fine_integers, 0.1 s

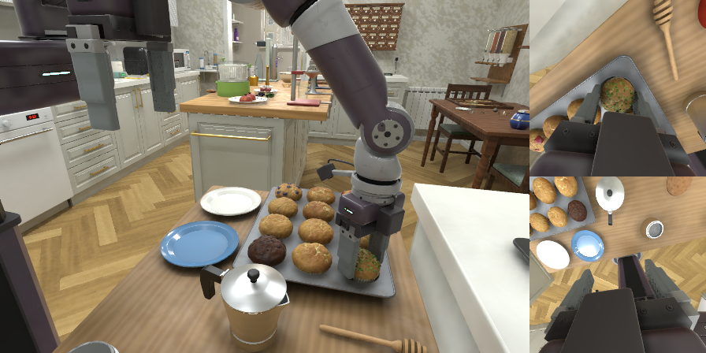R 282 57 304, 0 0 -100, 0 -100 0, 94. L 567 191 50, -1 0 -100, -67 -75 1, 59. Camera 526 -238 370, -26 88 -39, 96 29 1
28171,5668,30365,31396,-2,-18,9400,56674,19098,5045,29312,-11172,-112,5894

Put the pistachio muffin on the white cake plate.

28168,5668,30370,31403,-3,1,9400,56693,19139,7622,29313,-11169,-113,5800
